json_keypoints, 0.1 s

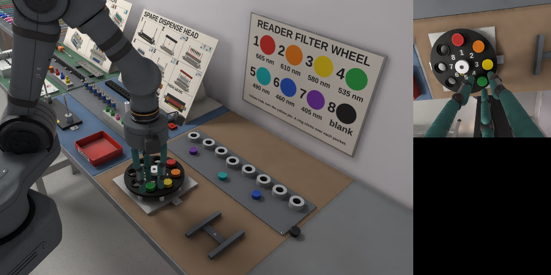R 370 -150 60, 0 1 -100, 28 -96 0, 38. Base. Camera -197 -570 705, 73 35 -59, 44 -90 3
{"arm": {"points": [369.6, -150.4, 180.1, 362.2, -121.9, 60.2, 378.2, -177.7, 60.0]}, "base": [0.0, 0.0, 0.000]}

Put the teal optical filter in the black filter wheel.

{"arm": {"points": [380.8, -159.7, 191.1, 373.1, -131.2, 71.2, 389.6, -186.9, 71.0]}}
